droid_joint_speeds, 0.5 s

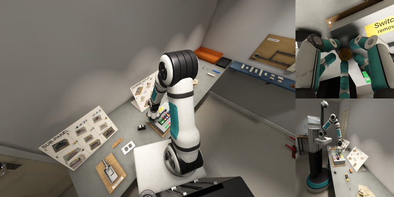R joints -4 28 135 0 17 139, 419 23 114, 0 0 -100, -70 -71 0, 39, tips 0 -28 146, 26 -8 146, 16 23 147, -17 22 147, -25 -9 146. Torso joints 830. Base. Camera 17 169 921, 62 -15 -77, -23 -97 0

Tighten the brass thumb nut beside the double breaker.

[0.00, 0.00, 0.00, 0.00, 0.00, -1.93, 0.73, 0.000, 0.000, 0.000, -0.002, 0.001, 0.001, 0.000, 0.000, 0.000, 0.000, 0.000, 0.000, 0.000, 0.000, 0.000, 0.000, 0.000, 0.000, 0.000]
